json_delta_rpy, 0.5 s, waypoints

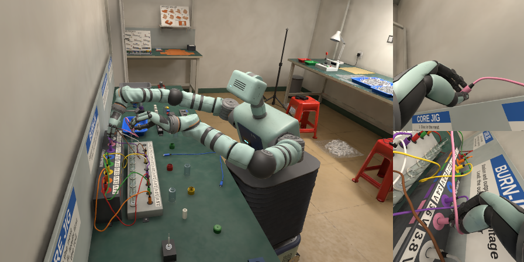R 783 -252 157, 30 -11 -95, 52 85 7, 0, tips 13 35 104, 21 45 106, 5 39 104. L 755 84 354, 89 -26 -37, -44 -35 -83, 6, tips 12 -29 104, 20 -48 105, 4 -47 105. Base. Camera 946 884 747, -42 -79 -45, -89 45 5

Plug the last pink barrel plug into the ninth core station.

{"right": {"position": {"x": -0.1, "y": -0.3, "z": 0.2}, "grip": 0.35, "thumb": {"thumb_x": -0.9, "thumb_y": -16.9, "thumb_z": 0.4}, "index": {"index_x": 0.2, "index_y": 14.0, "index_z": 0.1}, "middle": {"middle_x": 0.1, "middle_y": 20.6, "middle_z": 0.9}}, "left": {"position": {"x": -0.1, "y": -0.1, "z": -0.7}, "rotation": {"roll": -0.1, "pitch": 0.1, "yaw": 0.0}, "grip": 0.00, "thumb": {"thumb_x": 0.8, "thumb_y": -15.0, "thumb_z": -5.6}, "index": {"index_x": -0.5, "index_y": 3.5, "index_z": -1.2}, "middle": {"middle_x": -0.1, "middle_y": 8.8, "middle_z": -4.4}}, "base": {"forward": -0.1, "left": 0.0, "turn_left": 0.0}}
